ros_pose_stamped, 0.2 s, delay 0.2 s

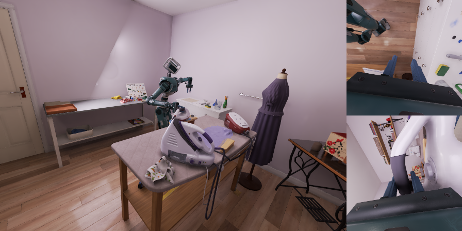R 406 -679 1111, 91 -41 2, 1 -1 -100, 34. L 280 328 1118, 1 2 -100, 65 76 3, 38. Base. Camera 668 -2052 1536, -24 91 -34, 96 28 8
right_pose: {position: {x: 0.4059, y: -0.6787, z: 1.1106}, orientation: {x: -0.382, y: 0.589, z: -0.600, w: 0.384}}
right_gripper: {position: 0.0335}
left_pose: {position: {x: 0.2796, y: 0.3277, z: 1.1185}, orientation: {x: 0.345, y: 0.938, z: 0.013, w: 0.002}}
left_gripper: {position: 0.0382}
base: {forward: 0.0000, left: 0.0000, turn_left: 0.000}

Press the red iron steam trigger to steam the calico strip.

right_pose: {position: {x: 0.4057, y: -0.6777, z: 1.1058}, orientation: {x: -0.380, y: 0.594, z: -0.595, w: 0.385}}
right_gripper: {position: 0.0239}
left_pose: {position: {x: 0.2799, y: 0.3278, z: 1.1187}, orientation: {x: 0.345, y: 0.938, z: 0.013, w: 0.002}}
base: {forward: 0.0002, left: -0.0002, turn_left: 0.000}
